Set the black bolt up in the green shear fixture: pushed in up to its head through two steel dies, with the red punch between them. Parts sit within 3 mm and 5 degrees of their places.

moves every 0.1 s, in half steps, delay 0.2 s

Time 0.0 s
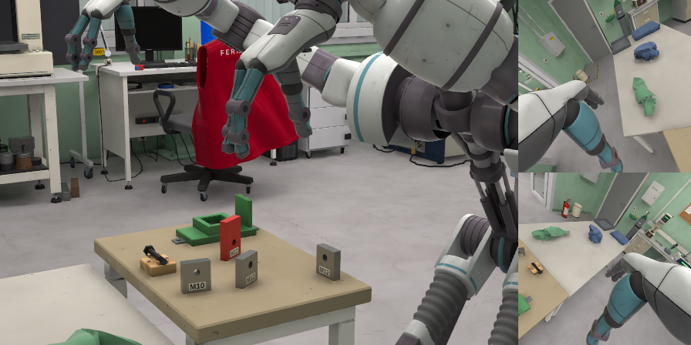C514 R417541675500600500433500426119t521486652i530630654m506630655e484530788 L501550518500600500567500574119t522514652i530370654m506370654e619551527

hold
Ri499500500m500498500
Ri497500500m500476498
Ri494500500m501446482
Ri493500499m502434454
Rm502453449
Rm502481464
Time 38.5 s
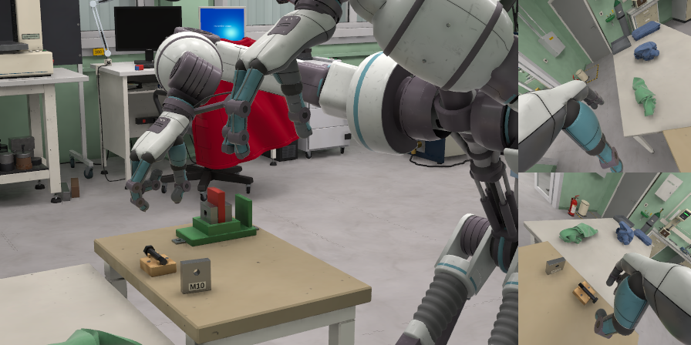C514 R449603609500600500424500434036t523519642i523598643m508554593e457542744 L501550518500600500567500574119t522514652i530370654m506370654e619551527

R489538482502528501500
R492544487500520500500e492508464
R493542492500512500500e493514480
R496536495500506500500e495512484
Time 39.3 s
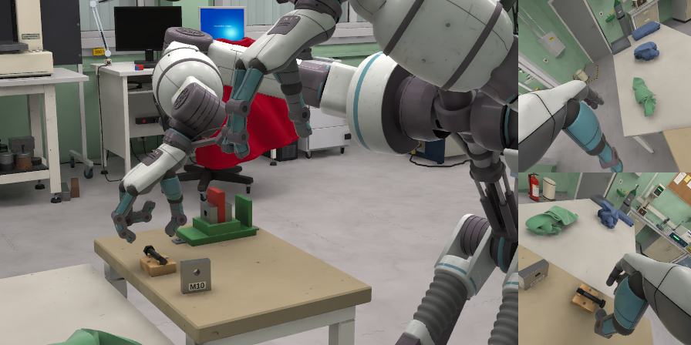C514 R447616605500600500413500451036t523519642i523598643m508554593e454543732 L501550518500600500567500574119t522514652i530370654m506370654e619551527

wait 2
R502504497t501501497i501498497
R503508492t502504492i502495492
R504510491t501507492i502492493
R504508491t501509495i502491496
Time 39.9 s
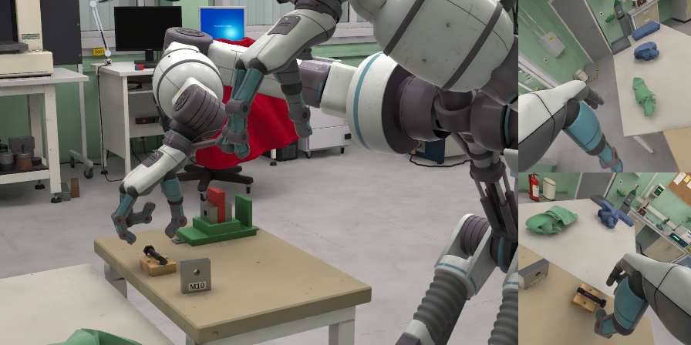C514 R447617605500600500413500451034t523520640i523596641m508554593e454543731 L501550518500600500567500574119t522514652i530370654m506370654e619551527

R503508492t500510498i501490499
R503508492i500495500
R505510494i500495500
R505510494t501500500
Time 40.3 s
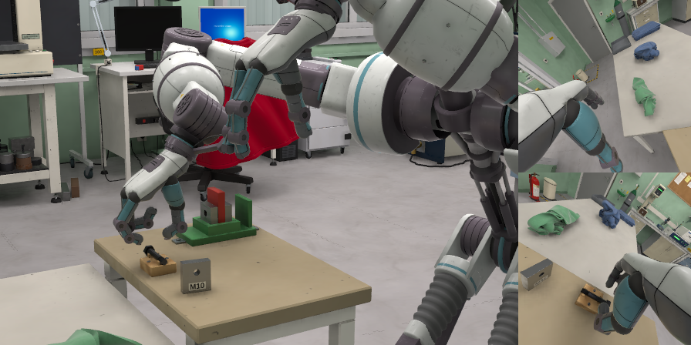C514 R448619603500600500413500451018t524531633i525584635m508554593e453543729 L501550518500600500567500574119t522514652i530370654m506370654e619551527

R505512494t500500501
R502512494t500502500i500499500
R502514494t500500499i501498499
R504516495499498502500t500503498i501495498m500500497
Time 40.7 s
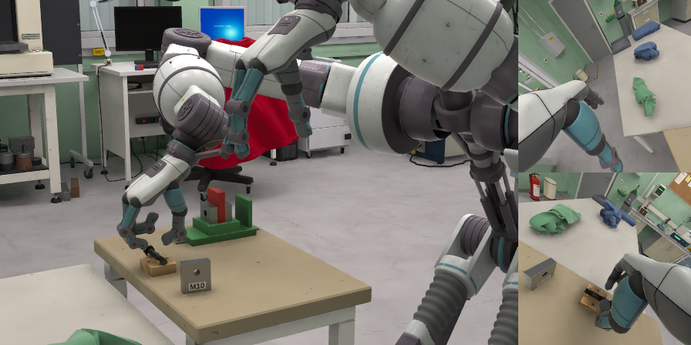C514 R449621601500600500413500451014t524534634i526581635m508554593e453543727 L501550518500600500567500574119t522514652i530370654m506370654e619551527

R502520497t499500500i500499500m500500501
R501520498500500500500t500502500i500499500m500500499
R501516498t500500501i499503501m500500502
R501512498
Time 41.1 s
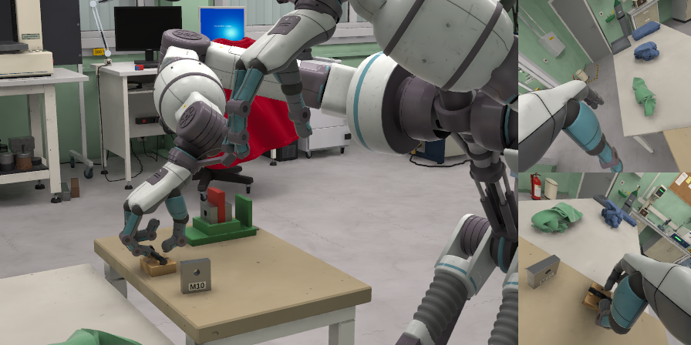C514 R449625601500600500413500450011t524535633i526579635m508554592e453545726 L501550518500600500567500574119t522514652i530370654m506370654e619551527

R500508500m500500501
R500508500
Ri500502501
hold
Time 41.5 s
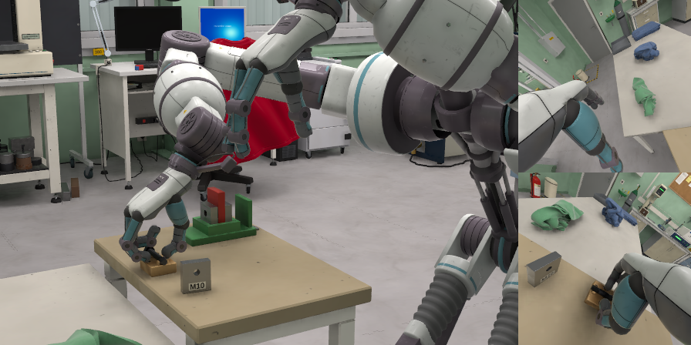C514 R449626601500600499413500451010t524536633i526579634m508554593e453545725 L501550518500600500567500574119t522514652i530370654m506370654e619551527

Ri499503502
hold
Rt500501501i500501502
Rt500504500i500497501
R499506502
R500506500t500504500i500496501
Ri500496501
Rt500502500i500496501
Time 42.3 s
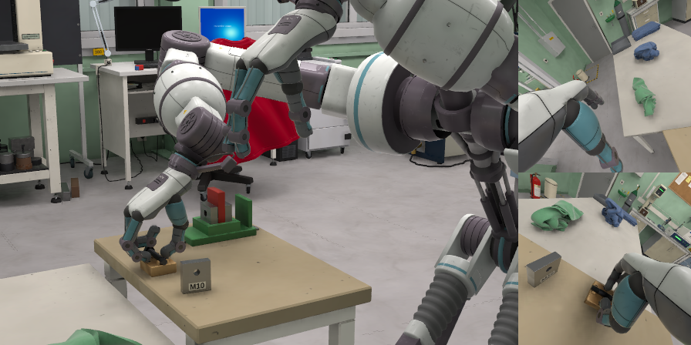C514 R449626600500600499413500451005t524540633i526577634m508554593e453545726 L501550518500600500567500574119t522514652i530370654m506370654e619551527

Rt500503500i500496501
Rt500503500i500496501
Rt500504500i500496501
Rt500499500i500501501
